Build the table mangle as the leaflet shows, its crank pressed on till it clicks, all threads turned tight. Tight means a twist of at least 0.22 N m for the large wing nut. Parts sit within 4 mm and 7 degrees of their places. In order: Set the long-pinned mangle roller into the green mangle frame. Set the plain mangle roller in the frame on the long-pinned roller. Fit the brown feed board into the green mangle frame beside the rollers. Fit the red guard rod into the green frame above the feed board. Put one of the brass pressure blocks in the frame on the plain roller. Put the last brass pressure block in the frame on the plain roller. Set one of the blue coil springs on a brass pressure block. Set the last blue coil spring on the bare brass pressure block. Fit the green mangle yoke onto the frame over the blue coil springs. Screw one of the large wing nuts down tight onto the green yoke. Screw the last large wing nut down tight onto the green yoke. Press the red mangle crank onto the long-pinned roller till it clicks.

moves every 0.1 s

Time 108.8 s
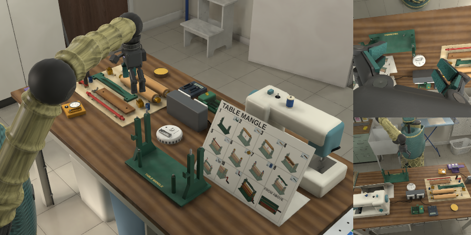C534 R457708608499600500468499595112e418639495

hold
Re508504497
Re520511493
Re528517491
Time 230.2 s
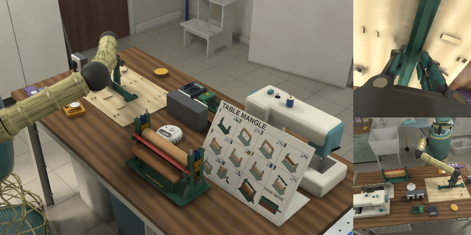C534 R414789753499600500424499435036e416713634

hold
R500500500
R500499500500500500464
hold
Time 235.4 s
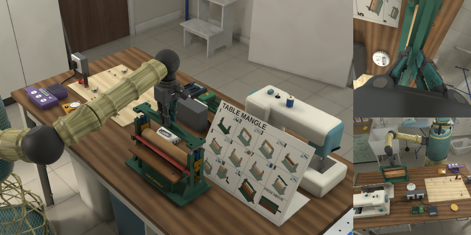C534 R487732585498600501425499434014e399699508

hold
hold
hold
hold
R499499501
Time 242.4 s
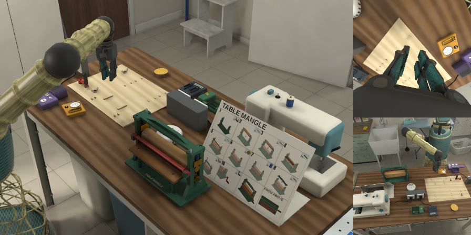C534 R419747697500600499407500536024e403666581

R470514550501514501500e491494551
R470515550501514500500e489496551
R470514551501514500500e487497552
R469514551501513500500e485499552
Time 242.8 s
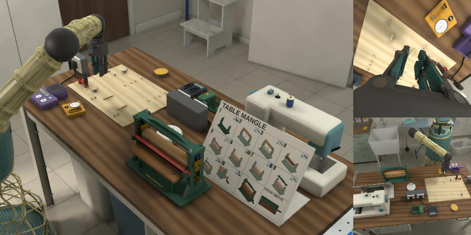C534 R407752717500600499415500553024e398664604

R470517549501513500500e484501551
R473522546501513500500e485505549
R480529535501510500500e491509540
R487534523501506500500e497511529
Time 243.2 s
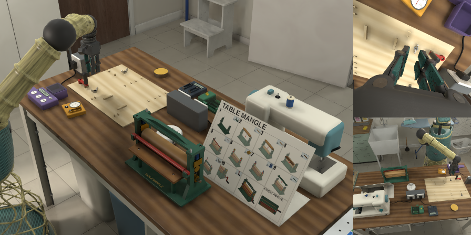C534 R394761737499600499428500569024e392666625

R494528511501503500500e500510517
R498518504e502507507
R500508501
hold
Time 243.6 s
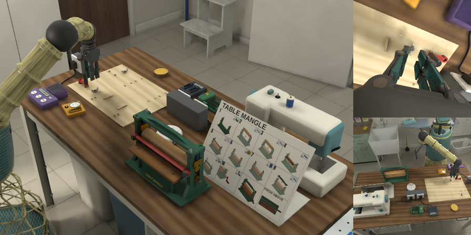C534 R392772742499600500430500572024e392669631

R500500500
hold
R500500500
R500505500
R500512500
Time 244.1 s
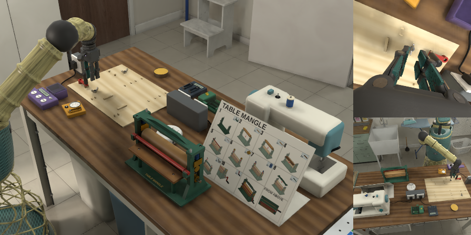C534 R392772742499600500430500572024e392669631

R500523501
R500530500e506512508
R500530500
R500525500
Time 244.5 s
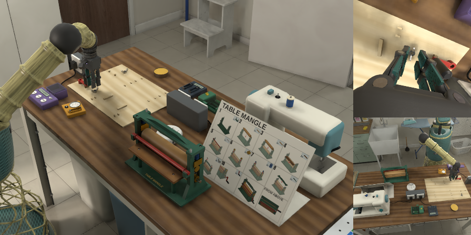C534 R392785742499600500430500572024e394674634

R499518500
R500513500
R500507500
hold
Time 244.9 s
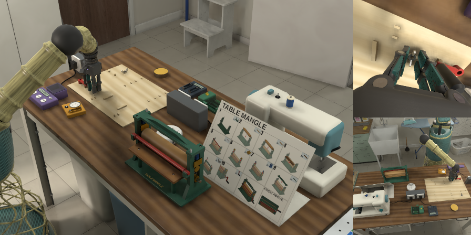C534 R392791742499600500430500572024e395676636

hold
R500499500500500500476
hold
hold
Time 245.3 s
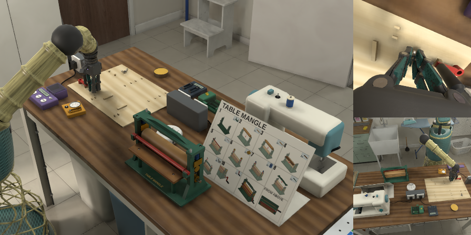C534 R392791742499600500430500572013e395676636

hold
hold
hold
R500494500
R500486500e500496494
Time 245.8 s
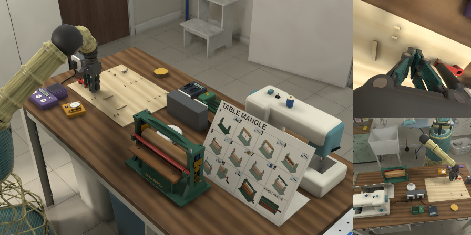C534 R392790742499600500430500572004e394675636

R500476500e499492491
R501469499e497488489
R506461493500502500500e496484482
R513457485500504500500e497482475
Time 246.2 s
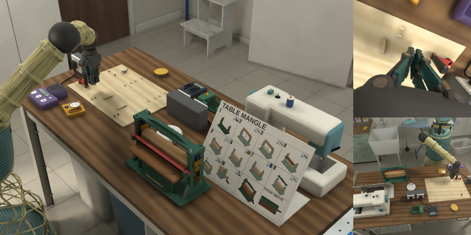C534 R393776741500600500431500573004e393670630

R523461474500507500500e501483467
R532470465500509500500e504485461
R537478459500510500500e506488459
R538482457499511500500e506490460
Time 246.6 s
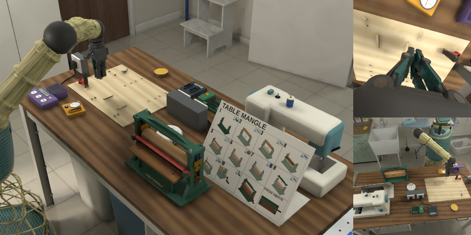C534 R406762726500600501441499581004e395663613

R538484458499511500500e504492461
R538484459499511500500e503494462
R538484457499511500500e502495463
R538483457500511500500e501495463
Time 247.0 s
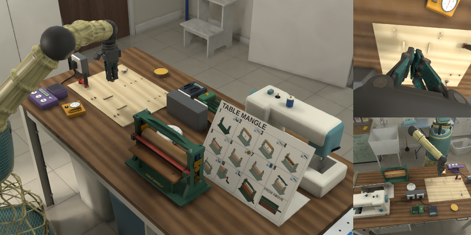C534 R423755707499600500456499590004e396661596

R538483458500511500500e501496465
R538484458499511500500e500497467
R538484458499511499500e500498469
R539483458499511499500e499499470
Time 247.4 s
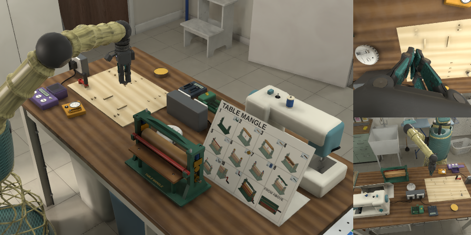C534 R440748688499600501472499596004e397660580

R538483458499511500500e499500472
R538484458499511500500e499501474
R538483458500511499500e498501476
R538483458500511499500e498502478
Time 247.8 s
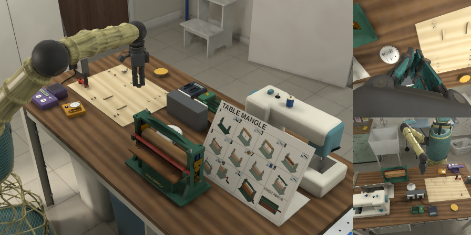C534 R457741669499600501488499599004e397660567

R538483458499511500500e500503481
R538484458499511500500e501504483
R538484459499511499500e501504485
R538483458499512499500e502505487
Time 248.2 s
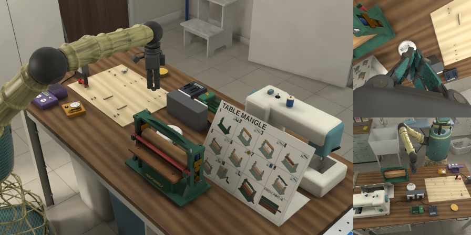C534 R472735652499600500503500600004e397662559

R538483459500511500500
R539484459500511500500
R538484458499511499500e505507495
R537484459499511499500e506508496
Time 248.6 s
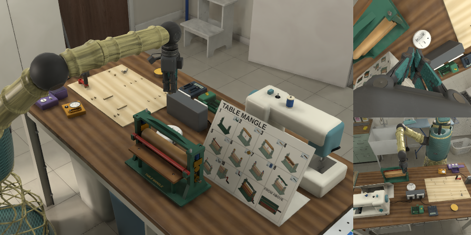C534 R492726630499600501523500597004e399665555

R533485464499510499500e507508499
R529487469499508499500
R520492479499505500500
R511495488500503500500
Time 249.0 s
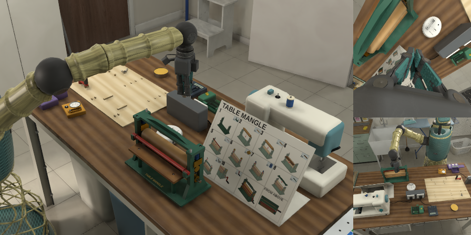C534 R504721616499600500535500594004e402669555

R505497496
hold
hold
hold
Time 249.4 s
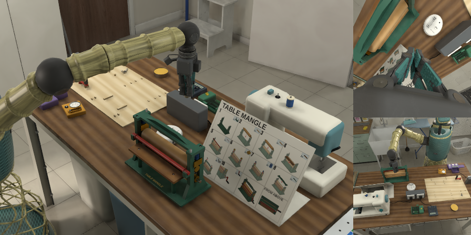C534 R506721615499600500536500593004e402669555

hold
hold
B500500495
B500500481
R499499498500501500500 B500500463
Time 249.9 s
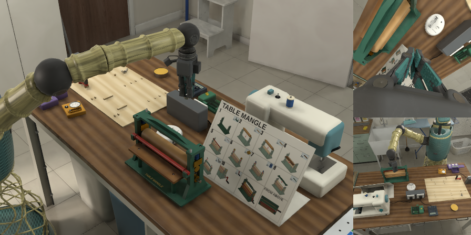C534 R505721610499600500538501593004e400669552

R499499496 B499500450
R499499497 B499500447
B499500453
B500500467
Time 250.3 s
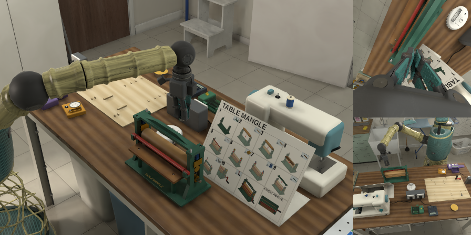C534 R499721573499600501552500585004e387669532

R500500503 B500500485
R501500504
hold
hold
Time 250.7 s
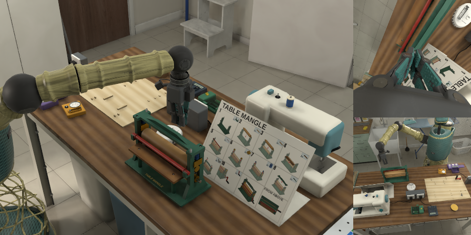C534 R498721568499600500554500584004e384669530

hold
hold
hold
hold
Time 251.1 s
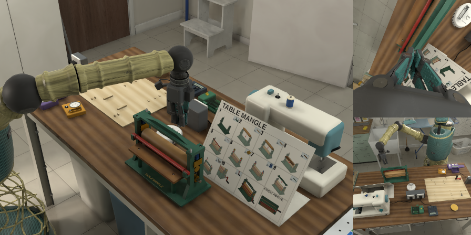C534 R498721568499600500554500584004e384669530

hold
hold
R503499496
R507500489
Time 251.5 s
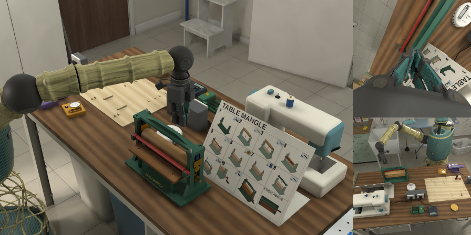C534 R499720566499600500554500584004e385669530

R513502480
R517506472
R517515473
R514521479
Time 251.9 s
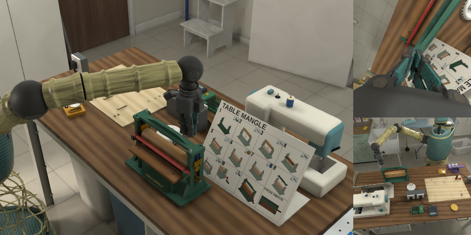C534 R505724556499600501554500584004e389674530

R508520489e504512492
R503514496
R500506500
hold
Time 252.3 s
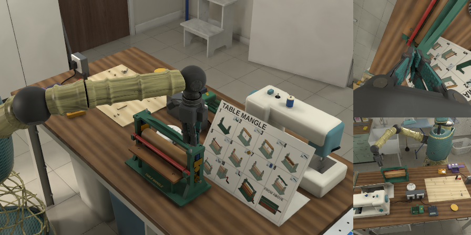C534 R508731553499600500554500584004e390677528

hold
hold
R499500500
R499502501
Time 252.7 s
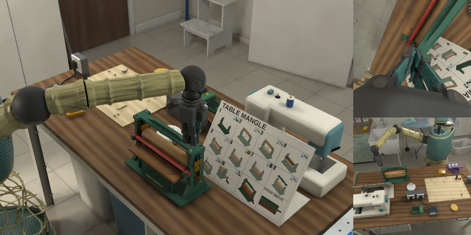C534 R507731553499600500554500584004e390677527

R499504501
R500505500
R500505500
R499505500
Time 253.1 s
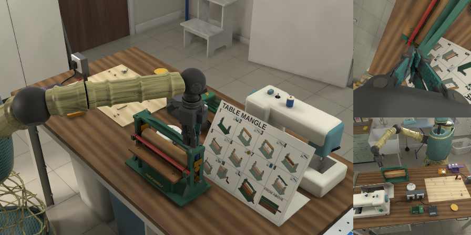C534 R507733553499600500554500584004e390678527

R499505501
R500504501
R500505501
R499505500
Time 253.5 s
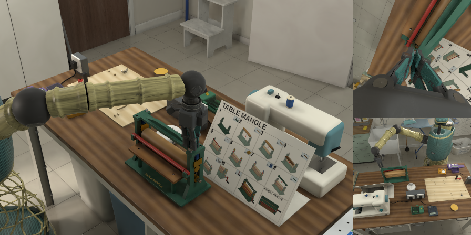C534 R507736553499600500554500584004e390678526

R499505500
R500504500
hold
R499499500
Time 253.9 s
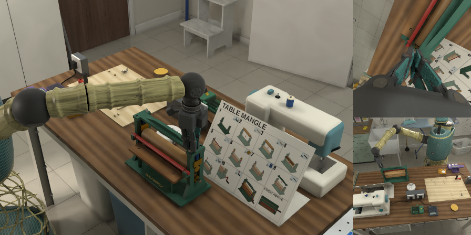C534 R507737553499600500554500584004e390678526

hold
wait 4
R499500500
R499500500500503500500
R499501500500522500500
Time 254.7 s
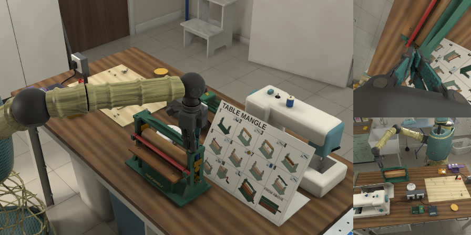C534 R507737553499600500556500583004e390678526

R499501500500542500500
R499501500500551500500e499490511
R499501500499553500500
R499501500499553501500e498491513
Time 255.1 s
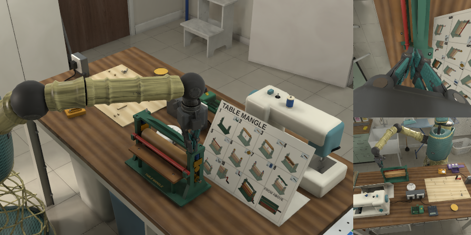C534 R507737553500600501596500527004e389674531

R499501500500549501500
R499500500500530500500
R499500500499511500536
hold
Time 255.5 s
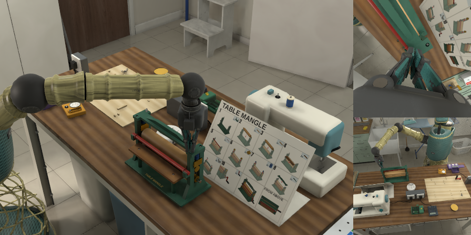C534 R507737553500600500598500480005e388671534

R499499500
hold
hold
hold
hold
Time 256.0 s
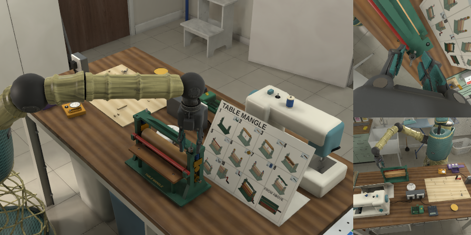C534 R507737553500600500598500480042e388671534

hold
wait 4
R499500496500499500500
R497500491500498500500
R492499483500495500500
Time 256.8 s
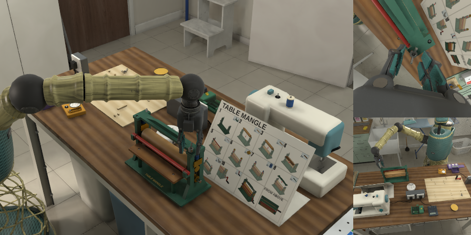C534 R506737550500600500598500483042e388671533

R486499478500493500500
R481499481500492500500e484496476
R479500490500491500500
R481500505500491500500
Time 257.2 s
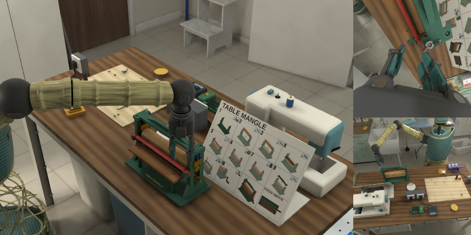C534 R498737544500600500600500496043e381669524

R483499519500490501500
R489499531500490501500
R495499537500490500500e503496510
R504499534500490500500e509501513
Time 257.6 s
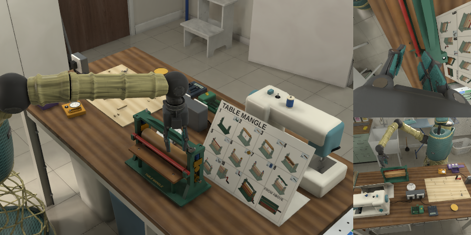C534 R495737557500600500599500511042e379665525

R511500526500490501500e514506515
R517501512500491501500
R521501498501491500500
R521500482501490499500
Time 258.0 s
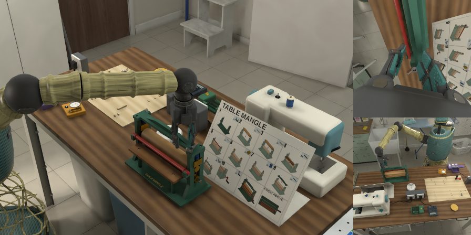C534 R501737561499600500597501523041e385669531

R520501469500490499500
R514501462500490500500e508517488
R507500462500490500500e502514483
R497500469500491499500
